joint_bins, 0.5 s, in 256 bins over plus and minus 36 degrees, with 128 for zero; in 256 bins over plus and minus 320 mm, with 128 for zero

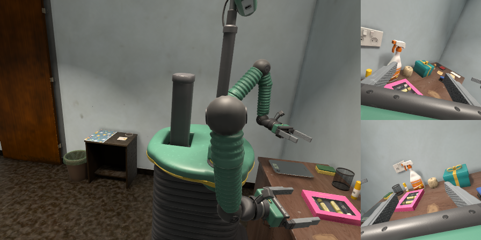R joints 100 54 11 145 68 71 -3, 312 -309 1001, 92 38 -7, 36 -91 -18, 110. L joints 30 34 0 138 96 84 14, 459 128 1075, 59 -80 -10, -79 -60 12, 110. Torso joints 668. Base. Camera -17 -951 1453, -13 95 -30, 99 15 6

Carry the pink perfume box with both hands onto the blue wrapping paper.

114 118 139 124 143 117 135 195 121 124 128 129 132 113 130 195 128 128 128 128
